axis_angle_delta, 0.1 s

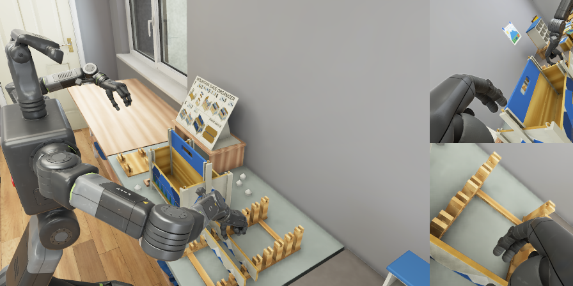R 493 -326 902, -1 0 -100, 100 0 -1, 36, tips 15 21 124, 24 73 126, 6 72 125, -10 40 66, -21 39 59. L 335 355 1184, 25 -43 -87, -43 76 -50, 60, tips 15 -9 124, 24 -84 125, 6 -84 125, -10 -40 66, -21 -39 60. Base. Camera -2 -944 1719, 48 73 -49, 85 -53 4

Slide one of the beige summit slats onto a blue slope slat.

right position: -0.1 0.0 -0.3; gripper: 3.2; thumb: 0.0 0.3 0.0; index: 0.0 -0.5 -0.1; middle: 0.0 -0.3 0.0; ring: 0.0 0.0 0.0; little: 0.0 0.0 0.0
left rotation: -0.98 0.19 0.04 0.1; gripper: 5.9; thumb: 0.0 -0.1 0.0; index: 0.0 0.0 0.0; middle: 0.0 0.0 0.0; ring: 0.0 0.0 0.0; little: 0.0 0.1 -0.1
base: 0.0 0.0 0.0
